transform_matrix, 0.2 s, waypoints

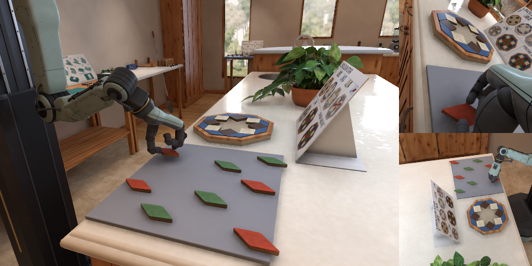R 434 -7 946, 0 0 -100, 75 66 0, 18, tips 22 30 129, 23 82 130, 8 52 82, -14 48 73. Base. Camera 692 -722 1297, -20 91 -36, 98 20 -3
matrix: -0.662 0.750 -0.002 0.434 0.750 0.662 -0.005 -0.007 -0.002 -0.005 -1.000 0.946; gripper: 0.018; thumb: 0.022 0.030 0.129; index: 0.023 0.082 0.130; middle: 0.008 0.052 0.082; ring: -0.014 0.048 0.073
base: 0.000 0.000 0.000

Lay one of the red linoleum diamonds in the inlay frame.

matrix: -0.724 0.689 -0.002 0.445 0.689 0.724 -0.005 0.018 -0.002 -0.005 -1.000 0.961; gripper: 0.003; thumb: 0.022 0.037 0.127; index: 0.023 0.076 0.128; middle: 0.008 0.052 0.078; ring: -0.014 0.049 0.070
